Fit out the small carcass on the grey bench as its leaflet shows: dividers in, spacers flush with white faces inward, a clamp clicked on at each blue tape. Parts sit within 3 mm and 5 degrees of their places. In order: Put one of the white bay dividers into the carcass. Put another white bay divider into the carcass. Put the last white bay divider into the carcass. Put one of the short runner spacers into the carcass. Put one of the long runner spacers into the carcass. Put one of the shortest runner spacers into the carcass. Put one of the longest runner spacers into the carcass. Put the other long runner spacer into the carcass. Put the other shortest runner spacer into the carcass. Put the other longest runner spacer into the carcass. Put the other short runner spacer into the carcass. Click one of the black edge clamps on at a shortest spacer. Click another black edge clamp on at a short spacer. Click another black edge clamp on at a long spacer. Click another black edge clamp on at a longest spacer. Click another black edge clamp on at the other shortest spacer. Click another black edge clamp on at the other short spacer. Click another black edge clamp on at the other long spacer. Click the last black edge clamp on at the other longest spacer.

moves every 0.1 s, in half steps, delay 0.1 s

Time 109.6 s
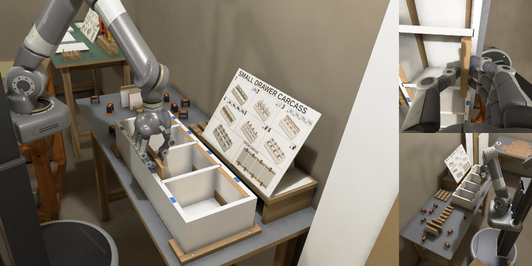C530 R472657491501600501413502450014t500479676i530517678m500517678r470517678e408531543

R500518500498500501500
R500510500493500512500
R503506503487500524500
R505508503485500527500
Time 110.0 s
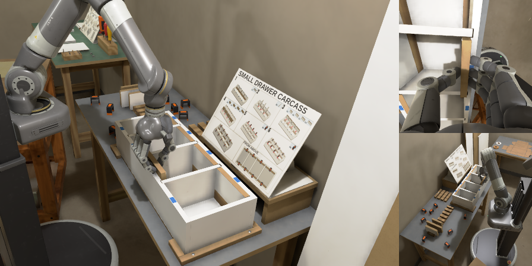C530 R472660491495600497413494450014t500479676i530516677m500516678r470516678e412534545

R505508503482500528500
R503508503482500528500
R503508503484500529500
R504510501484500529500
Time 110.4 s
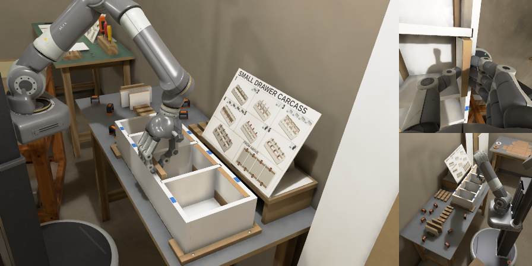C530 R472661491474595485417470453015t500479676i530517678m500517678r470517678e422543553

R503510503484500529500
R501512502482500530500
R502512501482500530500
R501514502484500529500
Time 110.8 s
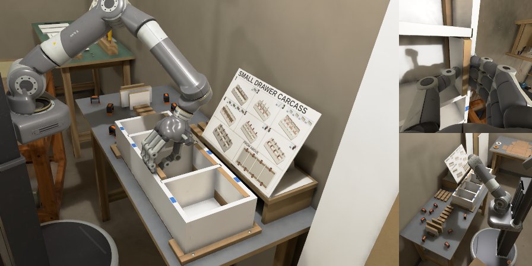C530 R473663492454585473426447458017t500478676i530518678m500518678r470518678e432556560

R499514502485500527500t500505498i500498499m500498499r500497499
R498512499491500518500t500502500i500499500m500499500r500499500
R496508499t500499500i500501500m500501500r500501500
R497504497t500498500i500502500m500502500r500502500
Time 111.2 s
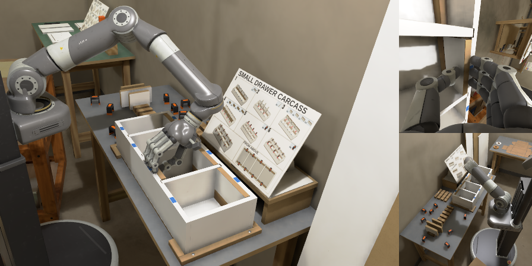C530 R474664492441574467436433463018t500477676i530518678m500518678r470518678e439568562

Rt500496500i500504500m500504500r500504500
Rt500496500i500505500m500505500r500505500
Rt500494500i500508500m500507500r500506500
Rt500495499i500505500m500505500
